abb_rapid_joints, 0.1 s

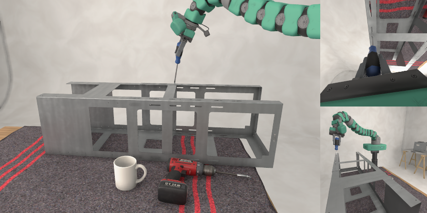R joints 74 30 -14 -7 12 32 -55, 578 -620 1157, 40 -12 -91, -16 97 -20, 29. Torso joints 477. Camera 520 536 1257, 12 -95 -30, -99 -12 0
MoveAbsJ [74.2,29.7,-13.8,-6.7,12.5,31.9,-54.7], vmax, fine, tool0;
g_MoveTo 28.8;
Set_torso [477.1];

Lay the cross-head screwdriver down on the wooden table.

MoveAbsJ [74.0,29.6,-13.7,-6.7,12.4,31.9,-54.8], vmax, fine, tool0;
g_MoveTo 18.9;
